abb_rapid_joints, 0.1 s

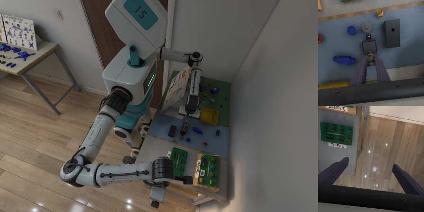R joints 145 87 -127 104 97 -107 17, 358 -483 263, 0 0 -100, 0 -100 0, 128. L joints 90 9 -104 93 89 -75 -6, 409 -18 70, 0 0 -100, -100 1 0, 21. Torso joints 388. Base. Camera 368 -598 971, -16 59 -79, 95 30 3
T_ROB_R: MoveAbsJ [145.2,86.7,-126.8,104.0,97.4,-107.1,17.4], vmax, fine, tool0;
T_ROB_R: g_MoveTo 128.0;
T_ROB_L: MoveAbsJ [89.7,8.9,-104.5,92.6,89.2,-75.4,-6.5], vmax, fine, tool0;
T_ROB_L: g_MoveTo 21.5;
Set_torso [387.5];
Set_base [0.0,0.0,0.0];

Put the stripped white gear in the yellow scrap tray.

T_ROB_L: MoveAbsJ [89.8,8.9,-104.5,92.7,89.2,-75.4,-6.5], vmax, fine, tool0;
T_ROB_L: g_MoveTo 0.5;
Set_base [0.0,0.1,0.0];
